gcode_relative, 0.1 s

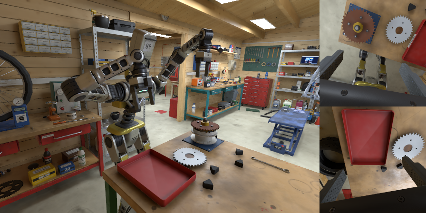R 377 -270 315, 26 0 -97, -13 99 -4, 110. L 478 96 438, 0 0 -100, 0 -100 0, 110. Base. Camera 863 -813 500, -58 77 -26, 80 60 3

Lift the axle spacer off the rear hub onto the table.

M100 (base) 0.0 0.0 3.2
